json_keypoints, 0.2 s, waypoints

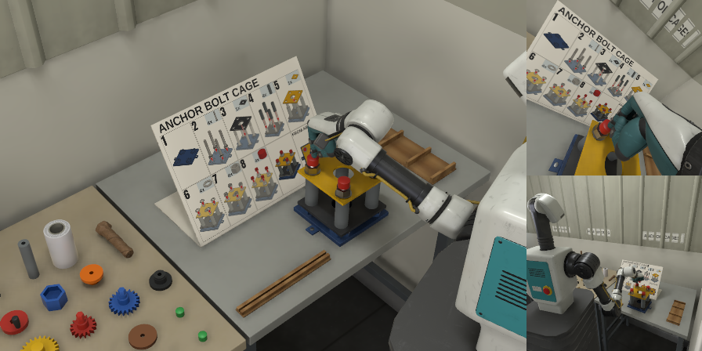R 537 -340 181, 22 -4 -98, 90 -38 22, 0, tips 21 44 80, 17 49 125, 6 44 75, -10 40 66, -22 38 59. Base. Camera -102 768 1237, 43 -61 -66, -83 -56 -2
{"arm": {"points": [511.4, -334.4, 298.5, 528.2, -335.9, 179.3, 546.2, -343.6, 183.6], "thumb": [21.1, 43.9, 80.5], "index": [17.0, 49.0, 124.8], "middle": [6.3, 43.5, 74.8], "ring": [-10.2, 40.2, 65.8], "little": [-22.0, 38.3, 59.4]}, "base": [0.0, 0.0, 0.000]}

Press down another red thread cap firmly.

{"arm": {"points": [515.0, -335.5, 295.5, 528.0, -336.7, 175.8, 546.1, -344.4, 179.5], "thumb": [21.3, 43.7, 80.1], "index": [16.7, 49.5, 124.3], "middle": [6.5, 44.0, 75.3], "ring": [-10.2, 40.2, 65.7], "little": [-21.9, 38.4, 59.3]}, "base": [-0.1, 0.1, 0.000]}
